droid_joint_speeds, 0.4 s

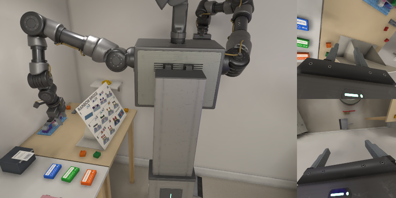R joints 130 18 -122 87 -74 38 153, 562 -205 492, 0 0 -100, 0 100 0, 110. L joints -9 116 -100 124 37 -2 -10, 105 596 215, 32 -4 -95, 95 -3 32, 48. Torso joints 885. Base. Camera -845 89 833, 89 3 -45, 4 -100 1

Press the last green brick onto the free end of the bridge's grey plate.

[0.00, 0.00, 0.00, 0.00, 0.00, 0.00, 0.00, 0.00, 0.08, -0.52, -0.25, 0.16, 0.26, -0.40, 0.65, 0.57, 0.000, 0.000, 0.000, 0.000]
